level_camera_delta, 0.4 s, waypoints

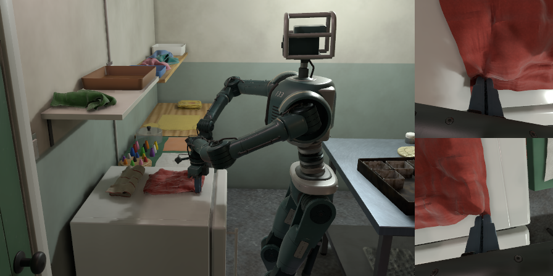R -9 743 1766, 0 100 -1, 5 1 100, 1. L -40 759 1570, 0 100 0, 37 0 93, 2. Base. Camera 773, 0 32 95, 100 0 0

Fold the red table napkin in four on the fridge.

R497496499500500500499 L497480502499495499498 B500500500
